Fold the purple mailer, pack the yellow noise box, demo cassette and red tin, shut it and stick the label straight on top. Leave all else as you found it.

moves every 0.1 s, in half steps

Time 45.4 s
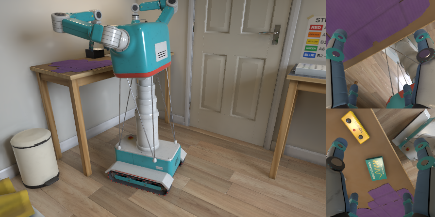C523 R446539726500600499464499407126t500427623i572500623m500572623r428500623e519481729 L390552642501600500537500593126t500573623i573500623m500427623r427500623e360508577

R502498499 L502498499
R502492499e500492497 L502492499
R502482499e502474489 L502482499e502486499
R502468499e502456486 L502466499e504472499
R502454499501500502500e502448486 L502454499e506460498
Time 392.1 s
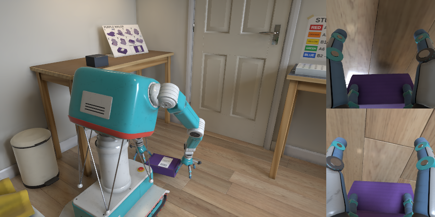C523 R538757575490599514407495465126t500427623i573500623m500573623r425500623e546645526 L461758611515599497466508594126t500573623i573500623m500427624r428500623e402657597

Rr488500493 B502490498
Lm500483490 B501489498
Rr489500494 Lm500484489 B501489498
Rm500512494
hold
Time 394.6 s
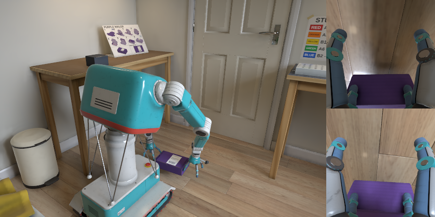C523 R553757579491598515404496474126t500427623i573500623m500573623r427500623e555645529 L479758622514599495475509596126t500573623i573500623m500426623r426500622e418657613

Lm500488493r484500491 B511485506
B511485504
Lr485500492 B511484506
Rm500509495r492500496 B510484507
B510484507
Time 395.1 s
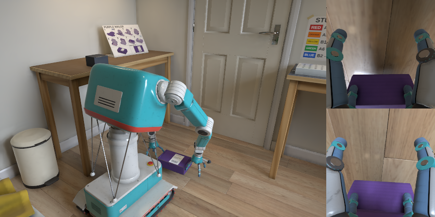C523 R557757581492598515403495476126t500427623i573500623m500573623r427500623e559645531 L485758626514599494477509597126t500573623i573500623m500426622r426500622e424657619

Lm500489495r486500493 B510484506
B510483505
B509483505
Lm500489495r486500493 B509483506
Rr491500495 Lm500490495r487500493 B508483505
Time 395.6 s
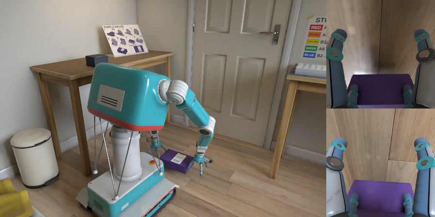C523 R561757583492598515403495478126t500427623i573500623m500573623r428500623e561645532 L489758629514599494479509597126t500573623i573500623m500426623r426500623e428657623

B508483506
B507483505
Lm500490494 B506483505
B505482505
Rr490500496 Lr488500493 B505483504
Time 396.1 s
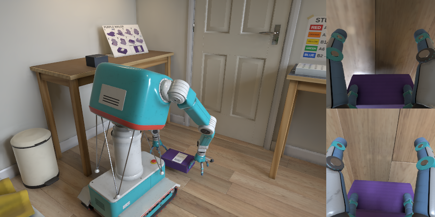C523 R563757585492598515402495478126t500427623i573500623m500573623r428500623e563645534 L491758631514599494479509597126t500573623i573500623m500426623r426500623e431657625

Rm500509496 B504483503
B503483503
Rr490500496
Lm500491496r489500494
B502483499
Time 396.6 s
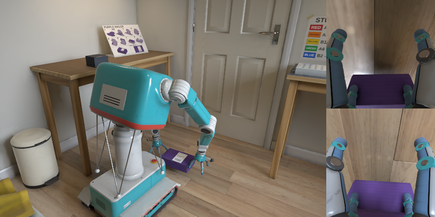C523 R563757586492599515403495478126t500427623i573500623m500572623r428500624e564645536 L491758631514599494479509597126t500573623i573500623m500426622r426500623e431657626

Rm500510496 Lm500492496 B503483497
Lm500492496r489500494 B504483497
B505483498
Lr490500495 B505482499
Rr489500494 Lm500493497 B506482499
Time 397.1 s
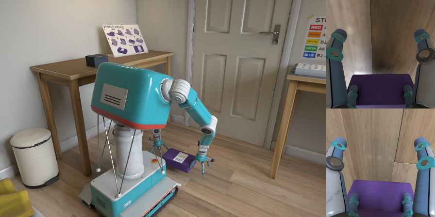C523 R565757586492599515402495479126t500427623i573500623m500572624r428500624e565645535 L494758632514599494480509598126t500573623i573500623m500426622r426500622e433657628

Rm500511494 B507482499
B508482500
Lr491500496 B508481502
Rm500511494 Lm500493497 B509481502
B510481502
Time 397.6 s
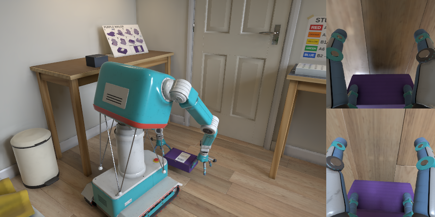C523 R569757585493599516402495482126t500427623i573500623m500572623r428500623e567645535 L499758634514599494484509598126t500573623i573500623m500426623r426500623e438657631

Rm500511494r489500494 Lm500494497r492500496 B511481504
B511480507
B511480508
Rr488500495 B512480507
B513480507
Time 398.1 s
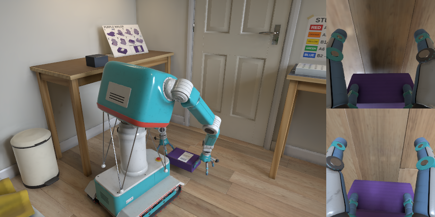C523 R573757585493598516401495486126t500427623i573500623m500573623r428500623e570645535 L506758636514599493487509599126t500573623i573500623m500428623r427500623e444657635

Lm500492496 B513479509
B513479511
Lm500492496 B513479510
B514479510
B514478511
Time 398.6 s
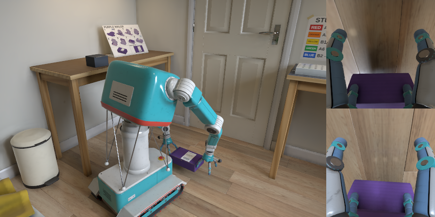C523 R578757586494598516401495489126t500427623i573500623m500573623r428500624e573645536 L513758639514599493490509599126t500573623i573500623m500428623r427500623e451657640

Rr487500493 B514478512
B513478513
Lm500491496 B513478513
B513478511
B514478510
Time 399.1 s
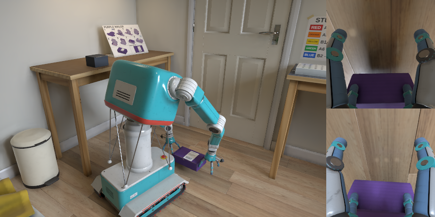C523 R583757587494599516401495491126t500427623i573500623m500573623r428500623e577645537 L518758642513599493492508599126t500573623i573500623m500428623r428500623e457657644

Rm500511495 B513477511
Lr490500495 B512477513
Rr487500493 B512477513
B512477511
B511477511
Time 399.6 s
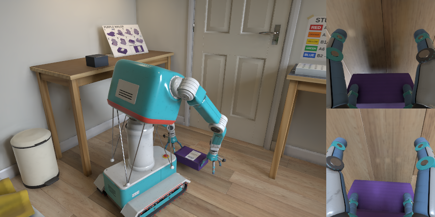C523 R586757589494599516400495492126t500427623i573500623m500573623r428500623e580645539 L522758644513599492494508599126t500573623i573500623m500428623r427500623e462657648

B510477511
Rr486500493 B509477509
B508477508
B508477507
Lm500490496 B507477505
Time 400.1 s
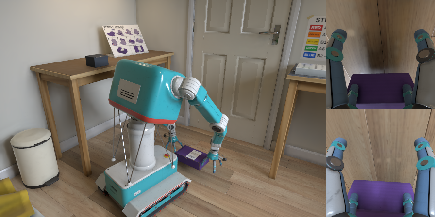C523 R588757591494599516400495492126t500427623i573500623m500573623r428500623e582645541 L524758646513599493493508599126t500573623i573500623m500428623r427500623e463657649

hold
B505477502
hold
L520490483
hold
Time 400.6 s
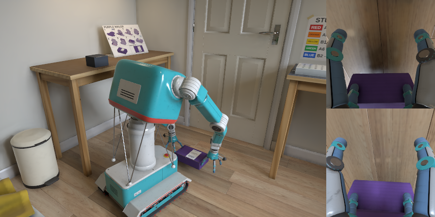C523 R588757592494599516401495491126t500427623i573500623m500572623r427500623e582645542 L523758647513599493492508599126t500573623i573500623m500428624r428500623e462657649

hold
R476496518 L523490480m500489494 B500500500
R476496521 L523490478r489500495
R476494515m500512494 L528484474
R474496525 L521490482
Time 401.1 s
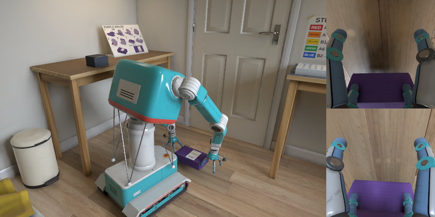C523 R587757591494599516400495492126t500427623i573500623m500572623r428500623e581645541 L523759646513599493492508599126t500573623i573500623m500429624r428500624e463656648

R474494525 Lm500488494
hold
Lr488500494
R476494521 Lm500488494
R474494519 L526488478m500488493
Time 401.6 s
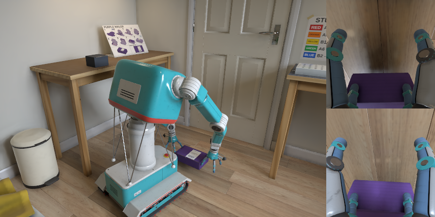C523 R588757592494599516401495491126t500427623i573500623m500572623r427500623e582645542 L523759647513599493492508599126t500573623i573500623m500428624r428500624e462657649

Rm500513494 Lm500487493
R474486519 L526478478r487500493
R476476521m500513493r486500493 L523468478
R476460521 L524454479m500486493r485500492
R476446521 L523440478r484500492
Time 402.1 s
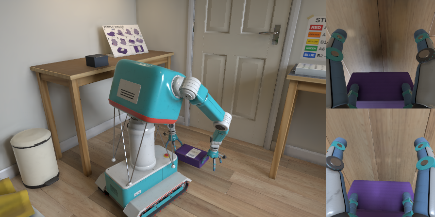C523 R588752592494599516401496491126t500427623i573500623m500571624r427500623e586642540 L523753647513599493492508599126t500573623i573500623m500429623r431500624e460657652

R476432521505500504500 L524426479m500485493r483500492
R474424519m500515492 L522416479
R476418521 L522410479r482500492
R476416521r487500494 L522410479m500484492r481500491
R474416522m500516492 L523412480r481500490
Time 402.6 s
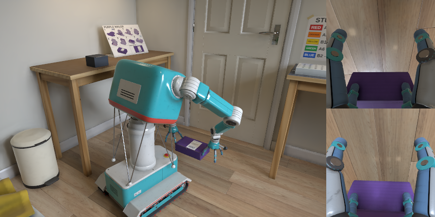C523 R588733592495599516400496492126t500427623i573500623m500571623r427500624e598631533 L523734646513599493492508599126t500573623i573500623m500429624r431500625e451655660

R474414522e530454490 L522410479r480500489
R474416522e527454492 L522410479m500483491r479500488
R474414522m500517491e524458492 L522410479m500482491r479500487
R473416520e521460492 L520412477r478500486
R474414522m500518491e520460493 L520410477m500481490r478500485
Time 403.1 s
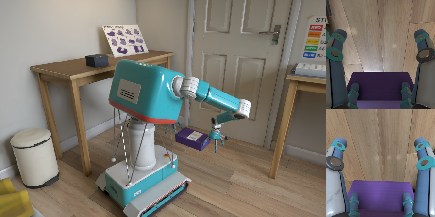C523 R588713592495599516400496492126t500427623i573500623m500571624r427500624e606618527 L523714646512599493491508599126t500573623i573500623m500430624r431500626e447651667

R473414520r487500492e516460495 L522408479r477500484
R471416522e515460496 L520412480m500480489r477500483
R472424523m500519490r486500491 L520422480m500479489
R473436520m500520489 L519432478
R473450520 L519446478m500478488r477500488
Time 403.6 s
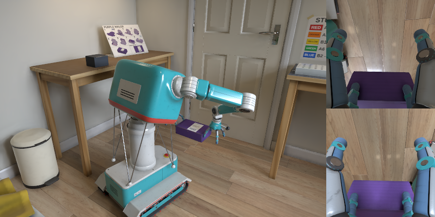C523 R588695592495599515400497491126t500427623i573500623m500570625r428500623e610607524 L524696646513599493492508599126t500573623i573500623m500431625r430500621e448647672

R473464520m500521488 L519462478m500477487r476500488
R471476522 L517476480m500476487
Rm500522487 L519484478m500475486r476500488
R474490522
Rm500522487 Lm500474485
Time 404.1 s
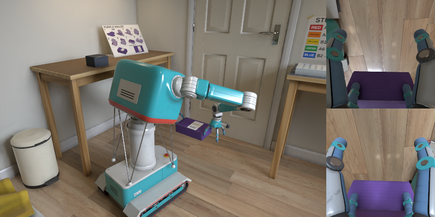C523 R588693592495599515400496491126t500427623i573500623m500570623r428500622e611605523 L524693647512599493492508599126t500573623i573500623m500431625r429500622e449647673

Rm500523487r485500493 Lm500473484r475500487
R473490520
R473486520 L519484478m500472483
R474480522m500523487e495504506 L519478478m500471482e511492494
R475472524r483500492e490502503 L520470480e510482490
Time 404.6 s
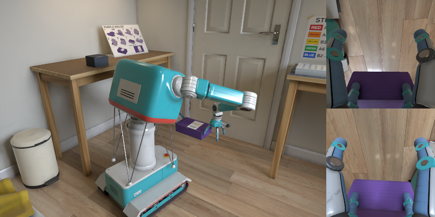C523 R588691592495599515400496491126t500427623i573500623m500571623r430500624e610605523 L524692647512599493492508599126t500573623i573500623m500431625r429500624e449646673

R474466522m500523487r482500491e487496500 L522464479m500470481r475500484e508476487
R474462522506500505500e486490501 L520460477497502492500r474500484e508472487
R474456522m500524487r481500490e487482502 L519454478m500469480r474500483e506464488
R474450522506498505500e485478504 L518448477e505460486
R473444520r480500490e486474501 L518442477m500469480e506456485
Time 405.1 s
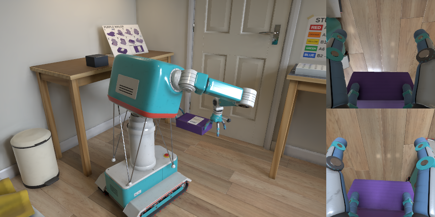C523 R588681592495599516400497491126t500427623i573500623m500571624r430500624e608599520 L524682647513599494492507599126t500573623i573500623m500430624r428500624e449636671

R473440520e486470501 L519436476m500468479r474500483e508454487
R473440520r479500489e487468502 L518436477e507454490
R471448522e486470505 L518446477496502491500m500468479e506456488
R471452522m500525485r478500487e488472507 L518448477m500467478e506458488
R471454522e488472507 L519452476495502494500e509460486
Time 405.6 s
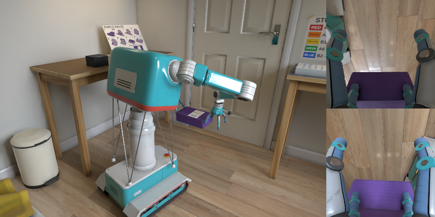C523 R588668592496599515400497491126t500427623i573500623m500570624r430500625e605589518 L524669647514599495492507599126t500573623i573500623m500429624r427500623e448623670

R471454522m500526484r477500486e488472507 L519450476e509460486
R472450523r477500485e488470507 L519448476m500468478e510458487
R472450523m500527483r476500484e488470507 L519450476m500468477e509458488
R471452522r476500484e488470507 L518450474e508458487
R470452523m500528482r476500483e488470507 L518450474e509458486
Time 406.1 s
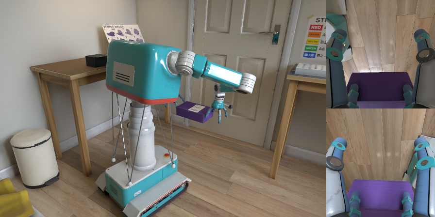C523 R589657592495599515400497491126t500427623i573500623m500570625r430500626e602579517 L524658647514599495492507599126t500573623i573500623m500428624r427500623e447611669

R470450523m500528481r476500482e488470507 L518448474e510458487
R471452522m500529481r477500483e488470507 L518450474e510458487
R471448522m500529480r479500484e489468506 L519446476e510456487
R471450522r481500485e488468507 L519448476r476500485e510458487
R471452522m500530479r483500486e489468508 L519450476m500468476e510458487
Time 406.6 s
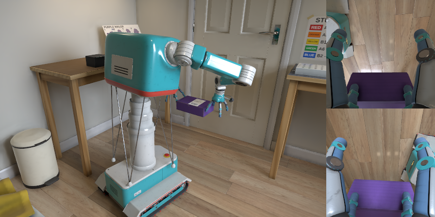C523 R588646592495599515401497490126t500427623i573500623m500572625r430500622e600568516 L524646648513599494493507600126t500573623i573500623m500428624r425500622e447598668

R472454523m500529479e489470508 L518452474e510458487
R472450523m500528479r481500490e489468508 L518448471m500469477r480500486e510458487
R472448523m500526480r480500491e489468508 L518448471m500469477r481500487e510458487
R471450524m500525481r479500492e490468510 L517450472e510460487
R471454524m500523482e490470510 L518450474m500470478r482500488e510460487
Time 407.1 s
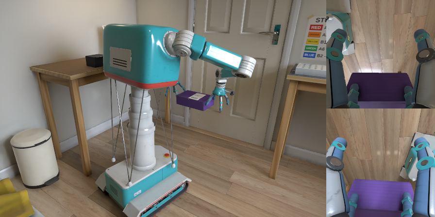C523 R588634592495599515401497490126t500427623i573500623m500572625r430500621e598558516 L524636648513599495492507599126t500573623i573500623m500428624r424500622e446586666

R472452523m500522483r478500492e490470510 L520448473m500471479r483500489e512460489
R472452523m500520484e490470510 L520448473m500472479e512460489
R470454523m500519485r478500490e490470510 L518450474m500474481r483500490e510460487
R470452523m500518485e490468510 L518450474m500475481r483500490e510458487
R470450523r478500488e490468510 L518446474m500478483r482500490e512456489
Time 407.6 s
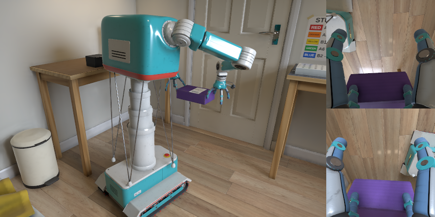C523 R588623592495599516400496492126t500427623i573500623m500569621r429500624e596547515 L524624647513599494493507600126t500573623i573500623m500424623r427500623e446574665

R471450522m500521489e492468509 L520446473m500481484r482500489e513456490
R471450522m500522491e492468509 L521448474494500495500m500483485e513458490
R470452520m500523491r478500486e492468509 L519448476m500485487e512460489
R468454521m500524491e491468512 L519448476m500487487e510460490
R468456521m500525490e491470512 L519450476m500489488e510460490
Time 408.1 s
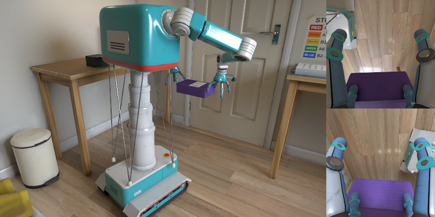C523 R588612592495599516400496492126t500427623i573500623m500570622r429500625e595537515 L524613647513599494491507599126t500573623i573500623m500428620r427500622e446562665

R473454520m500524489r478500485e491470512 L518450474r482500490e510460490
R474450522r476500484e493468510 L518448474m500485493e510460490
R474450522m500524486r475500483e493468510 L517450472m500484494r483500491e511460492
R473454520505498506500r475500482e493470510 L517452472m500483495e511460492
R471452522r476500482e493470510 L516450475e511460492
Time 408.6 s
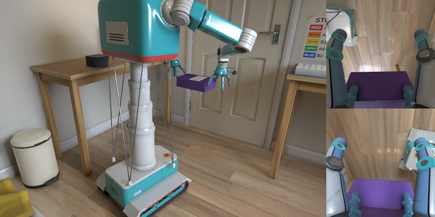C523 R588602592495599515400496492126t500427623i573500623m500570624r430500625e593527515 L524602647514599494491508599126t500573623i573500623m500429620r427500623e446550664

R472452523m500525485r479500483e492470509 L516450475m500483494r483500491e513460490
R472456523m500526485r481500485e492472509 L518454474m500483494r483500491e513460490
R473462520r483500486e490474510 L518460474e512462489
R473468520m500526484e490480510 L518466474m500481492e512468489
R473476520e492490509 L518474474r484500490e511480492
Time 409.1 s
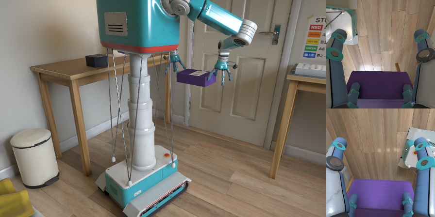C523 R588593592494599515400496491126t500427623i573500623m500571624r429500619e592518515 L524594647513599494491508599126t500573623i573500623m500431625r426500624e446540663

R474482522m500526484r482500492e494500509 L518480474m500479489e511490494
R474488522r482500493e494506509 Lm500478488
Rm500527483r481500493 L518486474495504494500m500477487r485500491
Rr481500493 Lm500476486
Rr481500493 Lm500476485
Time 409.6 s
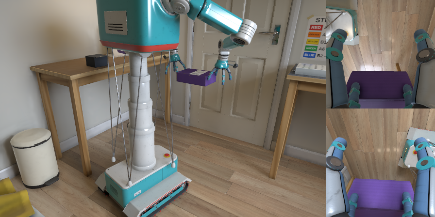C523 R588593592494599515401496491126t500427623i573500623m500571624r429500622e592517515 L524594647513599493491508599126t500573623i573500623m500430626r427500623e446538663

Rm500528482 Lm500476485
Rm500529481 Lm500476484
Rr480500490 Lm500476484
Rm500529480 Lm500476483
Rr480500489 Lm500476483
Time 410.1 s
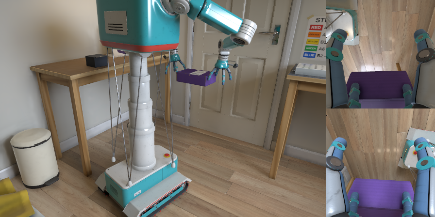C523 R588593592495599515401496491126t500427623i573500623m500571625r429500624e592517515 L524594647513599493492508599126t500573623i573500623m500429625r428500623e446538664

R472484523m500530479e494504509 L519480476m500477483e510496493
R471474522r480500488e493496508 L519470476m500479484e510484493
R470462523m500530478r480500488e492484509 L520456477m500481485r482500491e510470493
R470452523506500505500e492474509 L519448476m500483486e511460494
R472440523m500527479r478500487e493468508 L519440476r482500490e509456496
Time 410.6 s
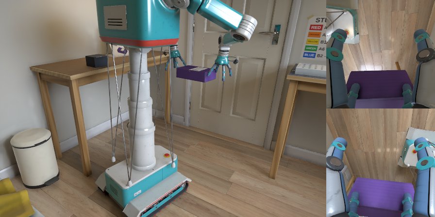C523 R588585592495599515401496490126t500427623i573500623m500574624r431500625e591513514 L524586647513599493491508599126t500573623i573500623m500433621r428500624e446532664

R474438522m500524481r477500487e495466506 L518438474m500478489e511456494
R474442522m500522482r476500486e494466509 L518440474m500476490e511456494
R474448522m500520484r475500486e494466509 L518444474m500475490e511458494
R474454522m500519485e493470510 L516450475m500474489e511462492
R471454522m500517485r475500485e493470510 L518450474m500473488e511462492
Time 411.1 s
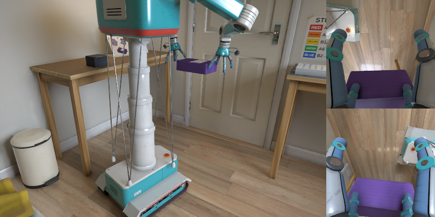C523 R588573592495599515401496491126t500427623i573500623m500573624r430500625e590502514 L524573647513599493492508599126t500573623i573500623m500432622r428500623e446520664

R471450522m500515486e494468509 L518448474e512460493
R471452522m500514487r475500484e494468509 L518450474m500473487e512460493
R471452522r476500484e493468508 L519448476m500474486e512460493
R473452520m500516492r477500484e493468508 L520448477m500474486r479500489e512460493
R472454519m500517494r477500484e494470509 L519448476m500474485e512460493
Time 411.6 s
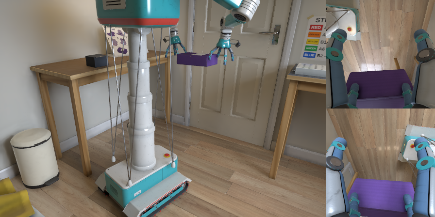C523 R588561592494599516400495493126t500427623i573500623m500571619r427500624e590492513 L524563647513599494492507599126t500573623i573500623m500430624r431500624e446509664

R472454519r478500483e494470509 L519446476r478500488e512460493
R470452520m500518494r478500483e494468509 L519446476m500473484r477500487e511460494
R471456522m500518494r479500483e493470510 L519448476r477500487e511460494
R470456520r481500484e493470510 L519448476m500472483r476500487e511462494
R472456519m500519492r483500485e492472509 L519450476e511462492
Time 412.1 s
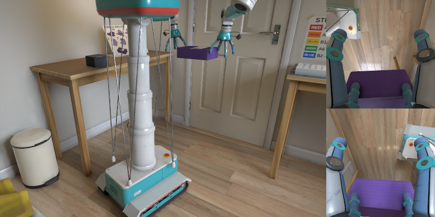C523 R588550592494599515400495493126t500427623i573500623m500571623r427500624e589482513 L524552647513599494492507599126t500573623i573500623m500431625r430500624e446497664

R473464520r485500486e490474510 L518458474m500471481r476500486e510464490
R471478522r486500487e490486510 L518472474m500470480e510476490
R473488520m500520490r486500490e493500510 Lm500469480r476500485
Lm500468480
Rm500520489r484500494 Lm500467479
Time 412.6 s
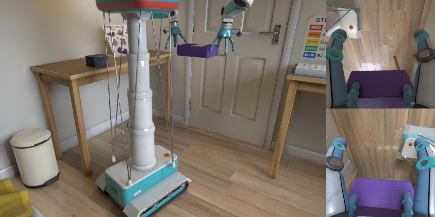C523 R588548592494599515401495491126t500427623i573500623m500571625r429500619e588478513 L524549647513599494492507599126t500573623i573500623m500432625r427500623e446492664

Rr483500495 Lm500467478
Lm500466477
Rm500522487r483500494
Lm500466476
Rm500523486r483500493
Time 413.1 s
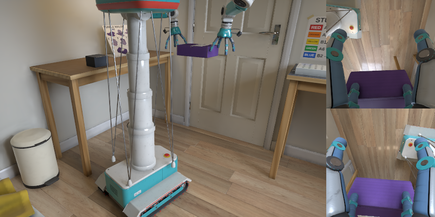C523 R588548592494599515400496491126t500427623i573500623m500570625r429500622e588478513 L524549647513599494492507599126t500573623i573500623m500430625r428500623e446492664

Rm500524485 Lm500466475r476500486 B501500502
Lm500466475 B502500504
Rm500525484r482500491 B503500508
Rm500525483 B503500511
Rm500525482r481500490 Lm500469477 B504500514
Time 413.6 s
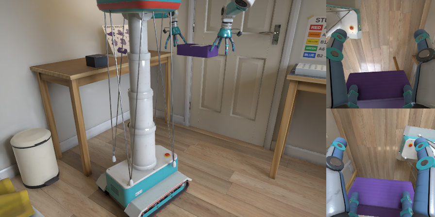C523 R589548595494599515401496489126t500427623i573500623m500570626r429500624e590478516 L523549649513599494490507599126t500573623i573500623m500425623r425500623e445492664

Rm500525481 Lm500471478 B505501515
Rm500524482r480500489 Lm500473479 B506502516
Rm500522483 Lr480500487 B507502516
Rm500520484r479500488 Lm500474480r481500487 B507503515
Rm500518485 Lm500474482 B507504515
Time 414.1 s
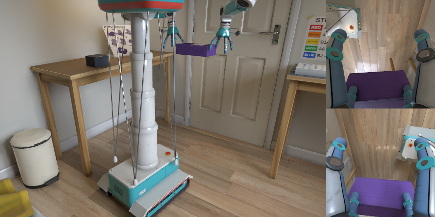C523 R589548604494599514401496483126t500427623i573500623m500569621r429500624e595478525 L520549654513599495484508598126t500573623i573500623m500424620r425500622e441492664

Rm500518488r478500488 Lr482500488 B507505515
Rm500520490 Lm500476484 B508505514
Lm500477485 B507506512
Rm500522492r478500487 Lm500478486r482500489 B506507511
Rm500523492 Lm500479487 B506507512
